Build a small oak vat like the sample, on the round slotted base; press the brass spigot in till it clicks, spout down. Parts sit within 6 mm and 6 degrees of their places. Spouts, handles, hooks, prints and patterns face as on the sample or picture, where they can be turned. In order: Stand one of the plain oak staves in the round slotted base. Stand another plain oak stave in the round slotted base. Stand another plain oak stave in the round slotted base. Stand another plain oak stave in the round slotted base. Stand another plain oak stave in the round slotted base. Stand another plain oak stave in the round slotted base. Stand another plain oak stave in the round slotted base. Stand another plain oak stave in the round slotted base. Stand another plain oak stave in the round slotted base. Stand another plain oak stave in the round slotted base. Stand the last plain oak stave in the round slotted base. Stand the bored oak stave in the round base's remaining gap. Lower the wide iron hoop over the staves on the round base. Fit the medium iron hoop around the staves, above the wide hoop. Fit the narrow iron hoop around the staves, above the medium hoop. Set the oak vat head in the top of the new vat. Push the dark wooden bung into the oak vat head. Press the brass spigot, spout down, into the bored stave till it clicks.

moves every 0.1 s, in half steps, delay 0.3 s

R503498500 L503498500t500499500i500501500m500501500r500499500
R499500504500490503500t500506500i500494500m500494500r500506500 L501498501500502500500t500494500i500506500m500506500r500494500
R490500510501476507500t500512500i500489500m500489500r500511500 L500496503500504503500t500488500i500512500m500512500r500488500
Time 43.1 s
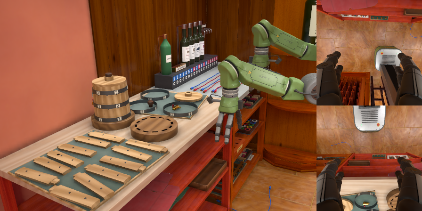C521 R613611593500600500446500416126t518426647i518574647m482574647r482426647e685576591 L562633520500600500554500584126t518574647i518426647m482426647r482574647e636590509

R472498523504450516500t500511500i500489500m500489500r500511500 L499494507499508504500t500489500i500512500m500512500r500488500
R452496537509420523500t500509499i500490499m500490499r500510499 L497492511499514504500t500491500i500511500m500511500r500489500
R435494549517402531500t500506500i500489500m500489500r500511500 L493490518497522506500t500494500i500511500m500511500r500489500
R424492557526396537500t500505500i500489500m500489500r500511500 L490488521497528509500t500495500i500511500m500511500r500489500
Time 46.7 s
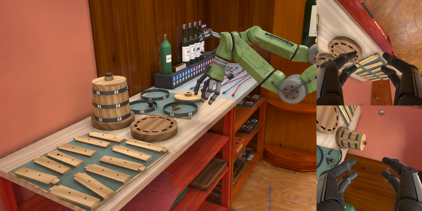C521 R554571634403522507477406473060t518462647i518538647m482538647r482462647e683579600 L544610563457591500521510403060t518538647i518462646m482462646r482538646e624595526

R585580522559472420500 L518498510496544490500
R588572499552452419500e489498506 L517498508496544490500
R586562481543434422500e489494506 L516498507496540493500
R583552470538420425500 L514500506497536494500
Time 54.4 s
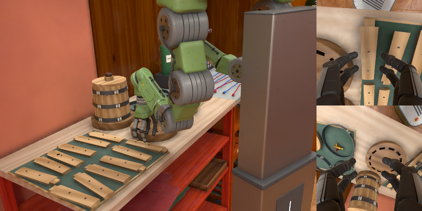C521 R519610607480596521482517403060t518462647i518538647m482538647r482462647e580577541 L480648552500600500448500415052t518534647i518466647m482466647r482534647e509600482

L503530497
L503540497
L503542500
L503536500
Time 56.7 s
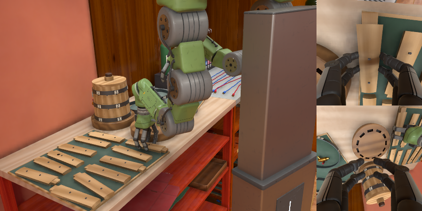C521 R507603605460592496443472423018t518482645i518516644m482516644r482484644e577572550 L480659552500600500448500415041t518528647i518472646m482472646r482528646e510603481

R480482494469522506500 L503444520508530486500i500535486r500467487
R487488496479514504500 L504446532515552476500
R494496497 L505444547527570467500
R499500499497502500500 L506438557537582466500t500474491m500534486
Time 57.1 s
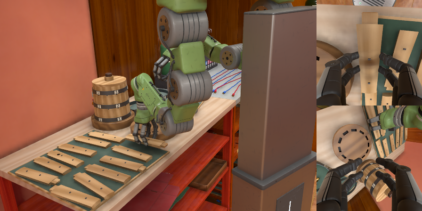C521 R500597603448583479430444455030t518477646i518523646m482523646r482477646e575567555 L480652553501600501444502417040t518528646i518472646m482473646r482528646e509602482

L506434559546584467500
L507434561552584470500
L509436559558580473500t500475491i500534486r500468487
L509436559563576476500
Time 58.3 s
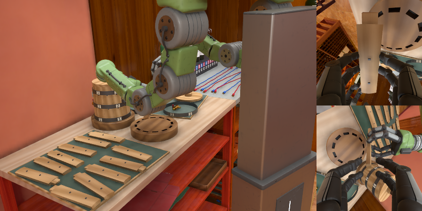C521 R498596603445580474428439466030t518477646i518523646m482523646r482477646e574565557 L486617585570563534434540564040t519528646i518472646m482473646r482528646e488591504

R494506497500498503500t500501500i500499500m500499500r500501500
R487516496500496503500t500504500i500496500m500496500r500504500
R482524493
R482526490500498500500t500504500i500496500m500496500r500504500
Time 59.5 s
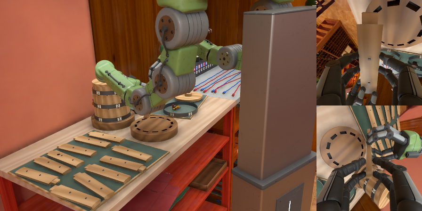C521 R493602601445579473430439464012t518486646i518514646m482514646r482485646e573568557 L486616586571561534436538566040t519528646i518472646m482473646r482528646e487591504

Rt500513494i500480491m500481491r500519491
Rt500522488i500468482m500470482r500531482
Rt500524486i500466479m500467479r500534479 L503498497t500480494i500527491m500527491r500475492
Ri500467480m500468480 Lt500493498i500510498m500510498r500491498
R501496499r500533480 L500496497t500501500i500499500m500499500r500501500
R496496499503506494500 L490488493t500501500i500499500m500499500r500501500
R489498500504514487500 L480484486499500501500t500501500i500499500m500499500r500501500
R477500500510526476500 L474488475489494503500t500501500i500498500m500498500r500501500
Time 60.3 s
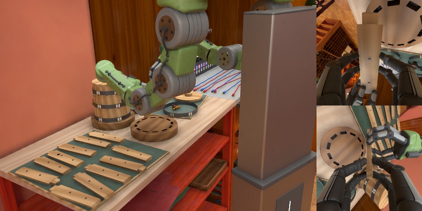C521 R493602601445579473430439464006t518490645i518512645m482511645r482489645e573568557 L486616586571561534436538566042t519529647i518471646m482472646r482529646e488591504

R467502502515536465500 L473502462476484504500t500503500i500496500m500495500r500502500
R459498505521546459500i500469483m500469481 L470526439455464512500t500501499e513510473
R455498503525552460500 L470546420435446517500
R456498502527554462500 L470560408427430523500
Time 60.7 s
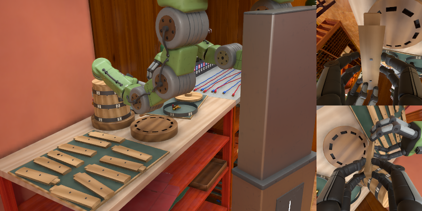C521 R490602601452586482419449471006t518488646i518510644m482510645r482488646e570567556 L482614583570564533433540563050t518535647i518469647m482470647r482534647e486590504

R456498502529554464500 L468566404427422526500i500499500
R455500503532552467500 L467568403432414532500
R455502503534552471500 L467570403439410536500
R455502503537550474500 L468568407449410537500
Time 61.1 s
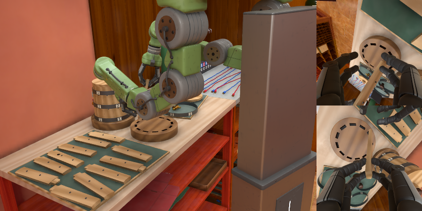C521 R482603603477597510403477497006t518489646i518511645m482510645r482488646e558561553 L474625567548584525412547510052t518535646i518466646m482466647r482534647e491592496

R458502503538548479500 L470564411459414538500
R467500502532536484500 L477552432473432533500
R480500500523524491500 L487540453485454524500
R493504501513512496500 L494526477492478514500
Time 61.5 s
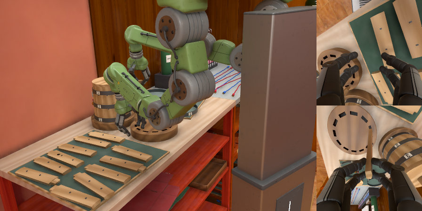C521 R473604605506593535405495529006t518489646i518511645m482510645r482488646e542554551 L466639547516598509421518441053t518535646i518466646m482466647r482534647e502597485

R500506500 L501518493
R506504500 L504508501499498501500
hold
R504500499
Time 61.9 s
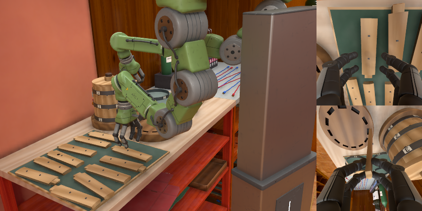C521 R469605606518587546410496543006t518489646i518511645m482510645r482488646e530549549 L462647538500600500440500420053t518535646i518466646m482466647r482534647e508601478

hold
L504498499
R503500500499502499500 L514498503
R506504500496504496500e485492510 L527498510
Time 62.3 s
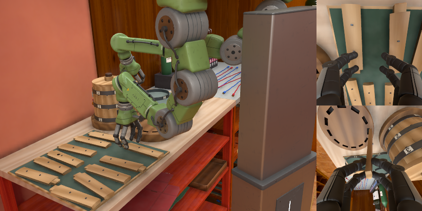C521 R469606606518587546410496543006t518489646i518511645m482510645r482488646e530549549 L463648539500600500440500420053t518535646i518466646m482466647r482534647e508602478

R507506501496504496500e485496510 L544498518
R507506501497502497500e490504507 L558498524
R506510500e493510504 L554498519
R506518497e494516503 L540500514501498499500
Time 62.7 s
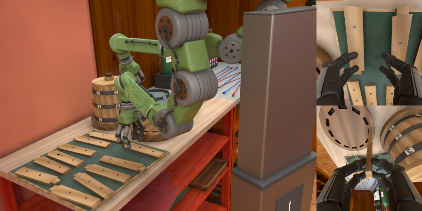C521 R469606606521587544411498545006t518489646i518511645m482510645r482488646e529548550 L466648540500600500440500420053t518535646i518466646m482466647r482534647e509602478

R503522497500500500500e496522501 L521498507e500500503
R503524497e496520501 Le499494504
R504526499e497516503
R504528499e499514501 L500500500
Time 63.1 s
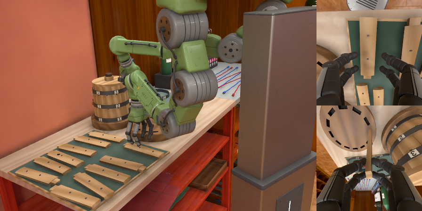C521 R470609606522587544411499545006t518489646i518511645m482510645r482488646e528550550 L475648544500600500441500419053t518535646i518466646m482466647r482534647e511602477

R506524500e499512501
Re499506501
hold
R504510499
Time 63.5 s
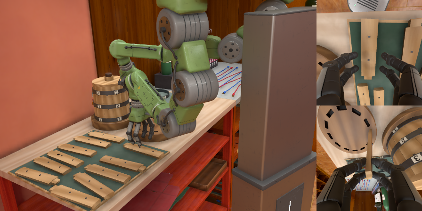C521 R470613606522587544411500545006t518489646i518511645m482510645r482488646e528553550 L475648544500600500441500419053t518535646i518466646m482466647r482534647e511601477

hold
hold
L501500501
L500500503
Rt500524486i500470483m500470482r500534478
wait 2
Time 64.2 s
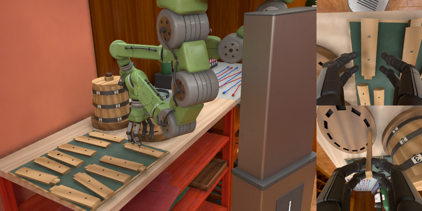C521 R470613606522587544411499545006t518489646i518511645m482510645r482488646e528554550 L475648544500600500441500419053t518535646i518466646m482466647r482534647e511601477

L503516500
L503532500
L501542499
L503542500
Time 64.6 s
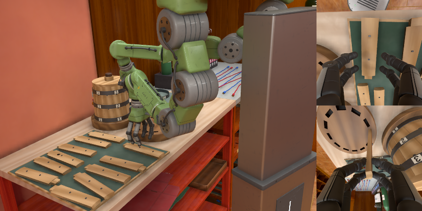C521 R470613606522587544411499545006t518489645i518511645m482511645r482489645e528554550 L475648544500600500441500419053t518535646i518466646m482466647r482534647e510601477

L503536500
L503528500
L501514499
hold
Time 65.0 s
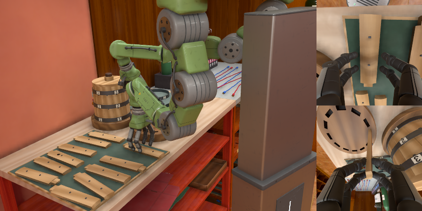C521 R470613606522587544411499545006t518489645i518511645m482511645r482489645e528554550 L476657544500600500441500419053t518535646i518466646m482466647r482534647e511603476

hold
hold
R504508499t500521489i500474486m500473485r500529483 Lt500499500i500502500m500502500r500499500
R504506499t500509496i500488495m500488495r500513494 Lt500493500i500505500m500505500r500495500
R501506499t500499500i500500501m500500501r500500501 Lt500490500
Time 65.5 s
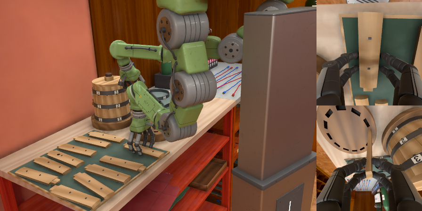C521 R470613606522587544411499545006t518489645i518511645m482511645r482489645e528554550 L476659544500600500441500419053t518535646i518466646m482466647r482534646e511604476

R501504499t500499500i500501500m500501500r500499500 Lt500496500i500505500m500505500
R503504497500500500500t500499500i500501500m500501500r500499500 Lt500501500i500501500m500501500r500495500
R504500499t500499499i500502499m500502499r500499499 Lm500500499r500495500
R503484500t500496500i500504500m500504500r500496500 Lt500494499i500507499m500507499r500493499
R503464500t500490500i500510500m500510500r500491500 L503498500t500483496i500522494m500522494r500478494
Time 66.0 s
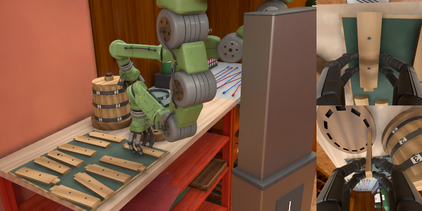C521 R469613606522587544411499545010t518487646i518513646m482513646r482486646e527553550 L476659544500600500441500419044t518529647i518469647m482469647r482531647e511604476

R506452497503500503500t500491501i500509501m500509501 L503492500t500475491i500535486m500535487r500466486
R513454496506498508500i500506501 L503482500t500473490i500538484m500538485r500463484
R525462497511496517500r500497501 L503468500m500537484
R538472498519494527500e573576471 L504458501t500475490
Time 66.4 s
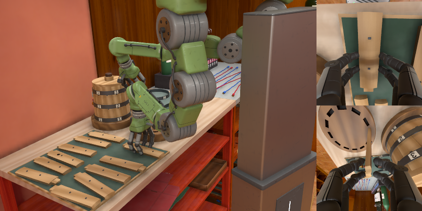C521 R469609606522587544411499545023t518480646i518519645m482519646r482481646e528552550 L475659544500600500441500419041t518528646i518471646m482471646r482528646e511604476

R555478498523494534500 L504456510500498497500
R568476497527494538500 L503460523500496492500
R585480491529496539500 L500462542503492483500
R595488481529498539500 L499458561503486477500
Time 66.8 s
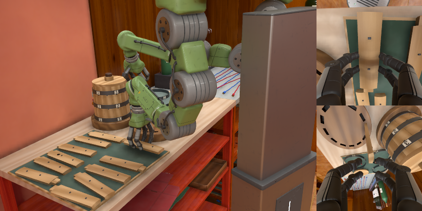C521 R473602606507585553411482541030t518477646i518523646m482523646r482476647e538560546 L475653544500600500441501419039t518527646i518472646m482472646r482528646e511603476

R604502465529500537500 L500454574503484472500
R610514448528504531500 L501450579504482470500
R610528431528506528500 L500452574503484472500
R600538419527506527500 L500456565503484475500
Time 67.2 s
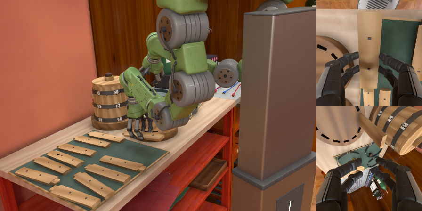C521 R490598604483572568419451532030t518476646i518523646m482523646r482476647e563579536 L476645554513599502448509415039t518527646i518472646m482471646r482528646e506598485

R581550409526502522500 L500468548503488480500
R560558402524500521500 L500480531501492487500
R530564401523496522500 L502490516501498493500
R501566400520490525500 L500494506
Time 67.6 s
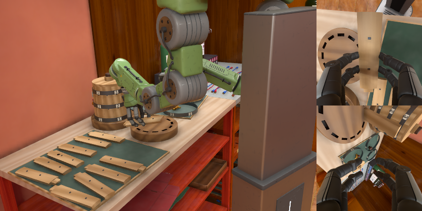C521 R510603590473554580432430523030t518476646i518523646m482523646r482476647e596590524 L476636569532595506461519410039t518527646i518472646m482471646r482528646e497589499

R471566404519484527500
R451566404516482530500
R446560413513480530500
R451550424511480528500
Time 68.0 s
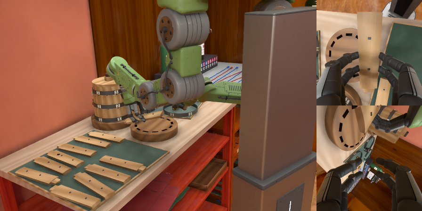C521 R515615570461536585444418509030t518476646i518523646m482523646r482476647e615594525 L476634572536593507463521410039t518527646i518472646m482471646r482528646e494586503

R463536455509484520500
R473524487504490510500
R482512510501496504500
R486506517
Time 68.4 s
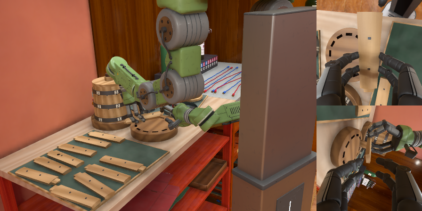C521 R504625554445518582461408495030t518476646i518523646m482523646r482476647e610599528 L476634572536593507463521410039t518527646i518472646m482471646r482528646e494586503

R493504513
hold
Re507512501
hold
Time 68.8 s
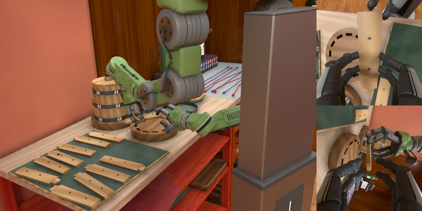C521 R500628556443516581464407493030t518476646i518523646m482523646r482476647e608601526 L476634572536593507463521410039t518527646i518472646m482471646r482528646e494586503

hold
hold
hold
R494500509t500503500i500497500m500497500r500505499
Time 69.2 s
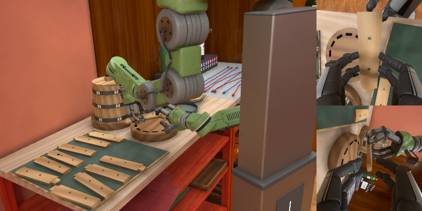C521 R500628556443516580464407493030t518476646i518523646m482523646r482476647e608602526 L476634572536593507463521410039t518527646i518472646m482471646r482528646e494586503

R489502517t500504500i500496500m500496500
R482504524t500504500i500496500r500505500
R482506524t500504500i500496500m500496500r500504500
R486502520t500504500i500496500m500496500r500504500
R494502511t500504500i500496500m500496500r500505500
Rt500504500i500496500m500496500r500504500
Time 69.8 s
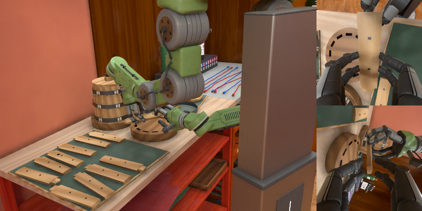C521 R497629560443516580464407493024t518480646i518520646m482520646r482480646e607602525 L476634572536593507463521410039t518527646i518472646m482471646r482528646e494586503

Rt500504500i500496500m500496500r500504500
Rt500504500i500496500m500496500r500505500
Rt500504500i500496500m500496500
Rt500501500i500499500m500499500r500501500
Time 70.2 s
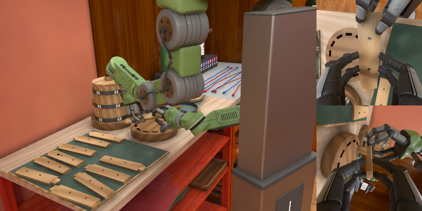C521 R495629563443516580464407493014t518485646i518515646m482515646r482485646e605602525 L476634572536593507463521410039t518527646i518472646m482471646r482528646e494586503

Rt500509495i500486493m500485493r500514493
Rt500518490i500473485m500472485r500527485
Rt500524486i500465478m500465478r500535478
Ri500467480m500466479r500533479 Lt500481494i500529490m500529490r500473491
Rm500467480 Lt500493498i500510498m500510498r500490498
R501496499 L501496499t500501500i500499500m500499500r500501500
Re500498500 L497486497t500501500i500499500m500499500r500501500e496500504
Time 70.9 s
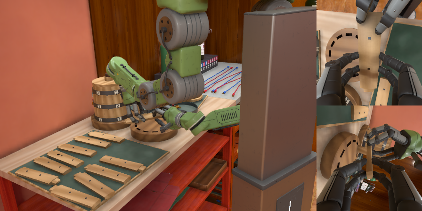C521 R495629563443516580464407493006t518489645i518511645m482512646r482489646e605602525 L476634572536593507463521410039t518527646i518472646m482471646r482528646e494586503

L490478496t500501500i500499500m500499500r500501500
L480474494t500502500i500499500m500499500r500501500
R501500499501500499500 L467476490500500503500t500503500i500497500m500497500r500503500
R496490504500500492500 L446494483497500509500t500504500m500498500
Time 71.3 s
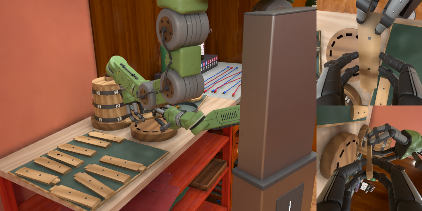C521 R495629563443516580464407493006t518489645i518511645m482512646r482489645e605602525 L476632572536593507463521410045t518529646i518469647m482469646r482530646e494586503

R489478514496500482500 L425512476499502513500m500498500r500503500
R479456530491502463500e473492493 L404522472499504516500e483502500
R468436544488502449500 L394526468497504517500
R459424550484500439500 L389526467497504517500
